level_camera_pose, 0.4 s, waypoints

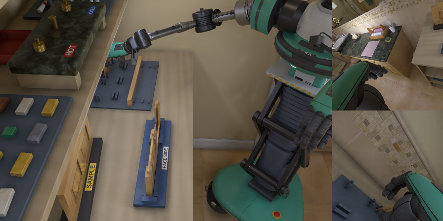R -234 791 1123, -18 94 30, -97 -22 8, 26, tips 15 26 124, 23 67 125, 7 67 125, -9 40 65, -21 39 59. L 348 545 511, 0 100 0, 70 0 71, 96, tips 15 12 123, 21 -106 124, 4 -106 125, -13 -107 122, -28 -104 102. Base. Camera 1836, 0 69 73, 100 0 0
R442698531482594530403478508026t500500500i500500500m500500500r500500500l500500500 L587636378500600500570500571096t500500500i500500500m500500500r500500500l500500500 B500500500

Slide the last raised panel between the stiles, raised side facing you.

R428705566480592533403476508026m500499500l500500499
